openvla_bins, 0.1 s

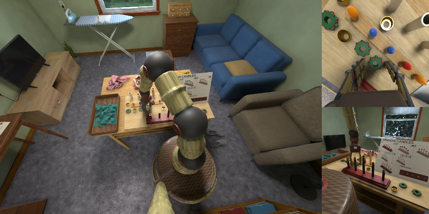R -125 14 1031, -1 52 86, 59 -69 42, 66. Camera 925, 0 -52 -86

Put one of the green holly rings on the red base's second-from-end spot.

128 128 128 128 128 128 80
